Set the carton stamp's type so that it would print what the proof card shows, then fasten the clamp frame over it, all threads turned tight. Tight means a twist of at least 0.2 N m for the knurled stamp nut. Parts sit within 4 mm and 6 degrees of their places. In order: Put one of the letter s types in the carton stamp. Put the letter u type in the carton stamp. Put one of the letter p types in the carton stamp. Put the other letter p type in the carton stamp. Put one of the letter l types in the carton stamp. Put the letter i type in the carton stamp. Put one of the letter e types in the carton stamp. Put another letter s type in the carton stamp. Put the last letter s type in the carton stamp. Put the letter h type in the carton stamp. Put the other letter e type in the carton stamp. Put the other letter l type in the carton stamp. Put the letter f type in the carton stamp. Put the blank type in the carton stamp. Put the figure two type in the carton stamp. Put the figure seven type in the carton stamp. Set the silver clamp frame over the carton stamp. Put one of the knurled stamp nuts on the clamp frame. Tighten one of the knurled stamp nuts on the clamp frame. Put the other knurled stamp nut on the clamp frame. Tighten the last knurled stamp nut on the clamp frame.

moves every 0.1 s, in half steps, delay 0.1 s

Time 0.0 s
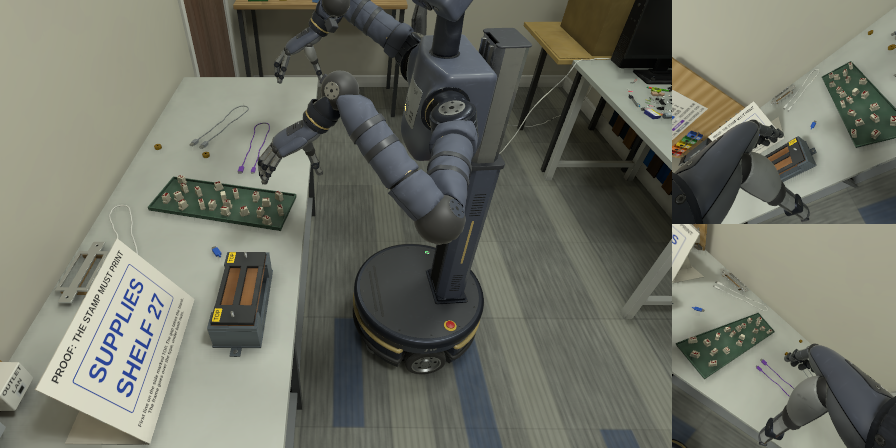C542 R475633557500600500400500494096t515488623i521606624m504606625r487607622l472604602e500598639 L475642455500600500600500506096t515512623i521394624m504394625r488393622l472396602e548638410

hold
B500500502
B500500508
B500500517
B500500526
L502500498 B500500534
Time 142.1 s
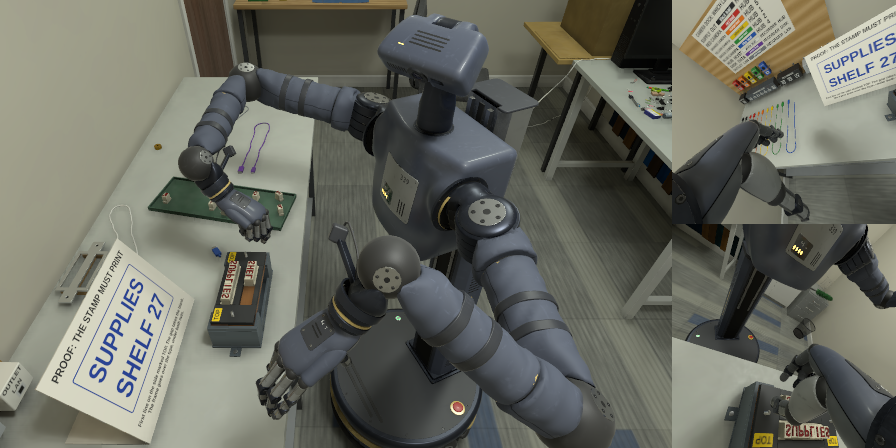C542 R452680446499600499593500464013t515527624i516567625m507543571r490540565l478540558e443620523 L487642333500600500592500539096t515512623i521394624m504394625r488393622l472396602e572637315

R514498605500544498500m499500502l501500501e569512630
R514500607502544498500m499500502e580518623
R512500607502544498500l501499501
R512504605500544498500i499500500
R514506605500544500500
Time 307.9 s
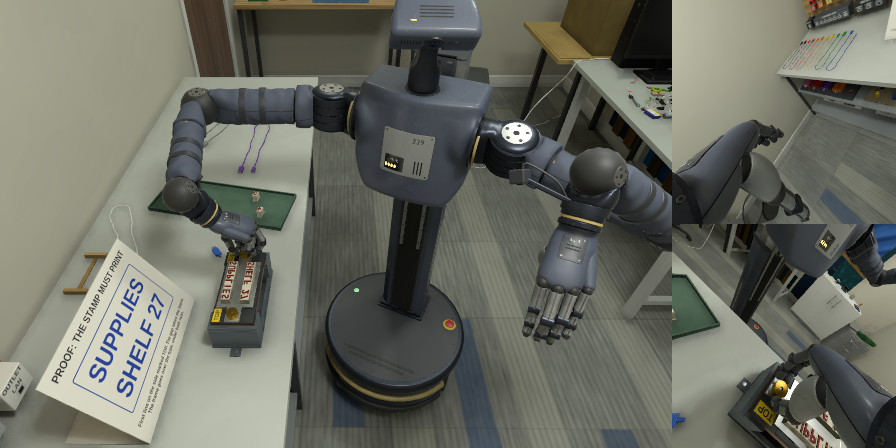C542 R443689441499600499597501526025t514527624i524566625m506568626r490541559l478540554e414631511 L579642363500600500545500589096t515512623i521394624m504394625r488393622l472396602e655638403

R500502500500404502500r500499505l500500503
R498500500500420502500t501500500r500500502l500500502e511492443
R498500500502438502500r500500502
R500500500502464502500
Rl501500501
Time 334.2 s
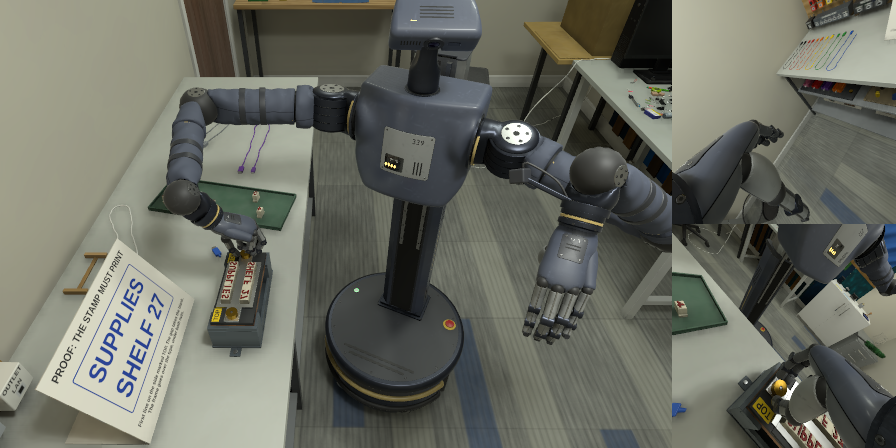C542 R444690441499600499594502535024t514528623i523567624m506566625r490541558l478540552e415629506 L579642363500600500545500589096t515512623i521394624m504394625r488393622l472396602e654638403

R500500500502418502500t501499501i500500501l501499505
R498500500502440502500t501499501m500501500r500499503e510492457
R498502500500470500500r500500502l500500503
R500500500500492500500r500500502
Rr500500502l500500502
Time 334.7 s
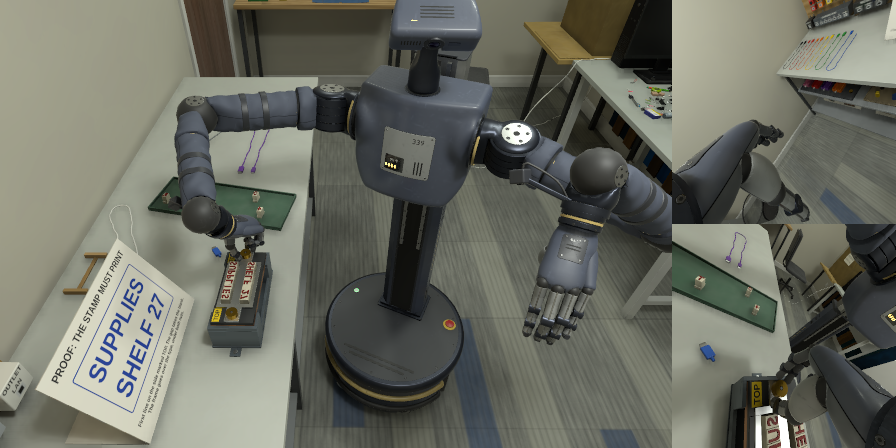C542 R443690441499600498554502584026t515526624i523567626m506568625r491539563l479539557e417627493 L579642363500600500545500589096t515512623i521394624m504394625r488393622l472396602e654638403

hold
Rt500505500i500494500m500495500r500501502
R502500500
R502500500500500502500t500505500i500494500m500495500
R502500500t500501500i500498500m501500500
Rt501511497i499494498m500496498r499500499l500500499
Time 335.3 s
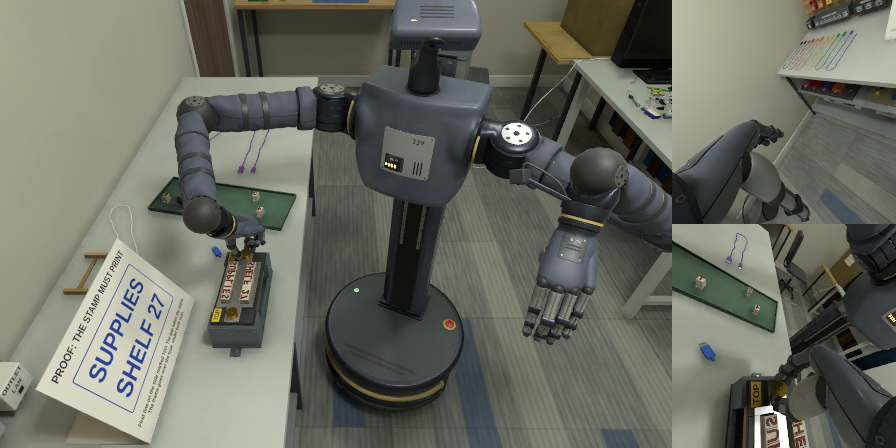C542 R444689441499600499554502584019t515529625i524563626m506564626r491540566l479539559e417627493 L579642363500600500545500589096t515512623i521394624m504394625r488393622l472396602e654638403

Rt502524491i498488495m499490495r500500497l500500498
Rt503533485i497482493m499485493r500500497l501500497
Rr500500497
Ri497482493m500485493r500500497l501501497
Rr500500497
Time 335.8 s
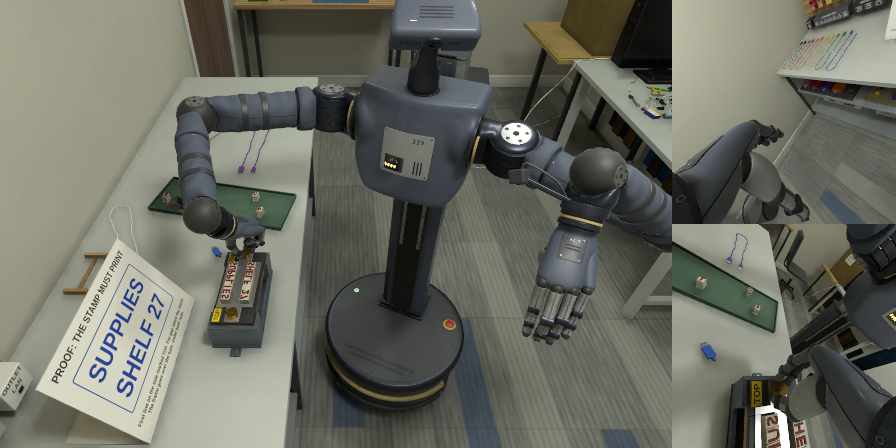C542 R443690441499600499554502584015t516532624i524561625m506563624r490540563l479539557e417627493 L579642363500600500545500589096t515512623i521394624m504394625r488393622l472396602e654638403

Rr500500497l500500498
Rr500500497l500500498
hold
Rr500501498l500501498
hold
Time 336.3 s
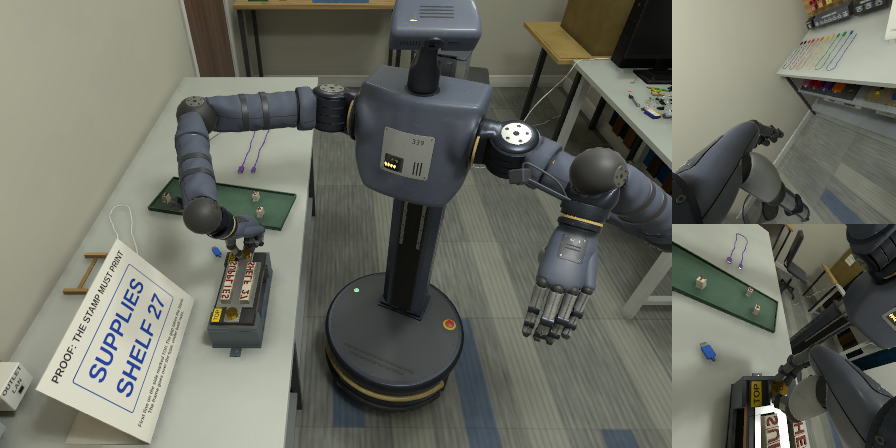C542 R444690441499600499554502584015t516532624i524561625m507563624r491541558l479540552e417627492 L579642363500600500545500589096t515512623i521394624m504394625r488393622l472396602e654638403

hold
R502500500r499501499l500501499
R502502500
R502504500498506500500
R502504500498520500500r500502499
R502502500500532500500
R502502500500538500500
R502502500500540500500
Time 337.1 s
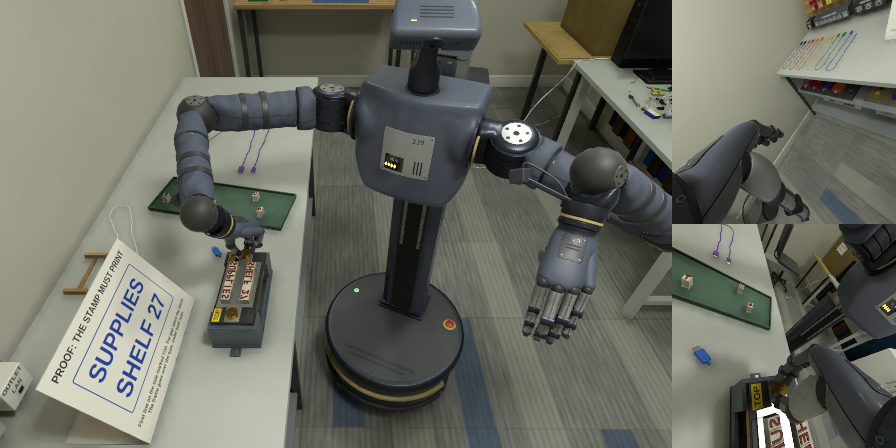C542 R444690441498600499564502577015t515532624i524561625m507563624r490543556l478542551e417628495 L579642363500600500545500589096t515512623i521394624m504394625r488393622l472396602e654638403

R502502498500540500500
R502502498500540498500e495502529
R502502498498540498500
R502502498498542500500
R502502498500542500500
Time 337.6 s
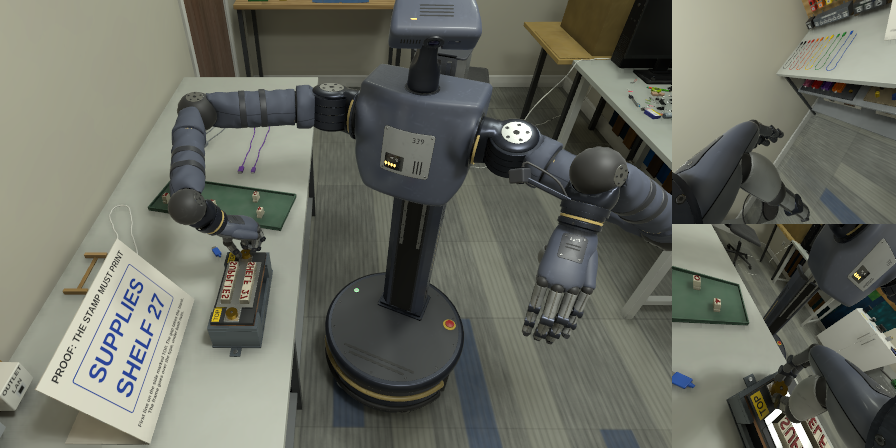C542 R444690441498600499587502549015t515532624i524560625m507563624r490543556l478542551e415629502 L579641363500600500545500589096t515512623i521394624m504394625r488393622l472396602e655638403

R502502498500542500500
R500502498500540500500e497500536
R500502498500540500500
R502502496500542500500
R500502496498542500500t506532487i497485494m498485494
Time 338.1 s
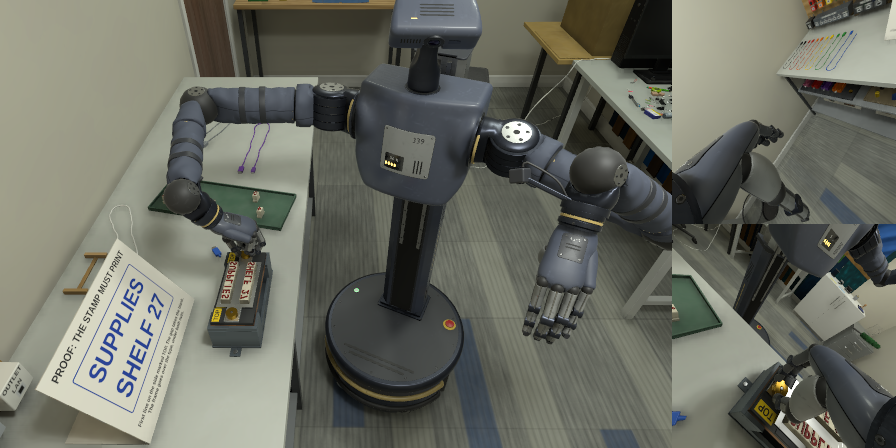C542 R444690441498600501599502515015t514532624i524560625m507563624r490543556l478542551e414630510 L579642363500600500545500589096t515512623i521394624m504394625r488393622l472396602e655638403

R500502498498542500500
R500502496500542500500
R500502496500540500500
R500502496500540500500
R500502496498542500500
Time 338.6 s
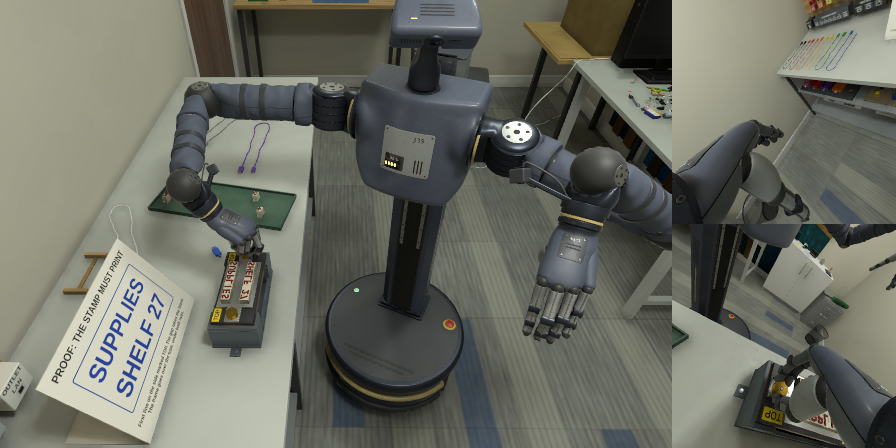C542 R444690442498600501597502478015t514531624i524560625m505562625r490543556l478542551e415631520 L579642363500600500545500589096t515512623i521394624m504394625r488393622l472396602e655638403

R498502496498542500500
R498502498500542500500
R498502496500542500500t507532486
R498502496500540500500
R498502496498534500500
